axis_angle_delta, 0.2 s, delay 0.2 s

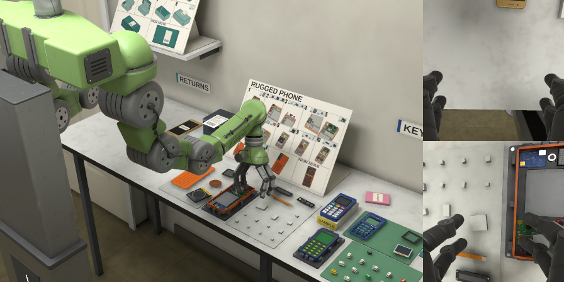R 526 -211 48, -25 -21 -95, -6 98 -20, 75, tips 18 -45 147, 18 45 146, -18 45 146, -18 -45 147. L 531 357 164, 0 0 -100, 0 -100 0, 126, tips 18 74 147, 18 -74 147, -18 -74 147, -18 74 147. Base. Camera -617 -1088 1077, 63 59 -50, 66 -75 -3

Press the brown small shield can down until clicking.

right position: -0.1 0.0 -1.8; rotation: -0.98 0.14 -0.15 0.2; gripper: 7.5; thumb: 0.0 0.0 -0.1; index: 0.0 -0.1 0.0; middle: 0.0 0.1 0.1; ring: 0.0 0.1 0.0
left position: -0.1 0.1 0.0
base: 0.0 0.0 0.0
